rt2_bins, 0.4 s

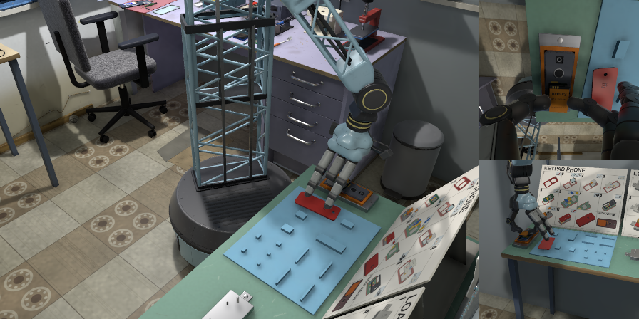R 625 138 42, -6 -9 -99, 58 -81 4, 26, tips 0 -26 158, 30 110 168, 0 23 160, -30 110 168. Camera 1421 -356 798, -77 20 -61, 26 97 0

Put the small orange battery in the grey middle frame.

0 127 127 123 124 128 128 236 128 128 128 128 128 128 128 128 128 128 128 128
